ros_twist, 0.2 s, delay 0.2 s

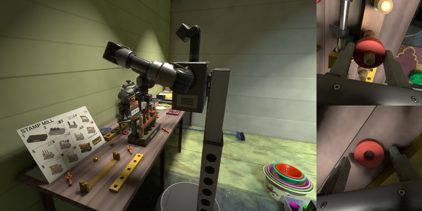R 557 29 31, 0 0 -100, 63 78 0, 65. L 364 69 239, 0 0 -100, -100 -1 0, 47. Base. Camera -99 996 591, 34 -89 -29, -93 -36 1

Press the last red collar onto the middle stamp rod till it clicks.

right_twist: {linear: {x: -0.003, y: 0.001, z: -0.027}, angular: {x: 0.00, y: 0.00, z: 0.00}}
right_gripper: {position: 0.065}
left_twist: {linear: {x: -0.001, y: -0.003, z: -0.094}, angular: {x: 0.00, y: 0.00, z: 0.00}}
left_gripper: {position: 0.036}
cmd_vel: {linear: {x: 0.000, y: 0.000}, angular: {z: 0.00}}
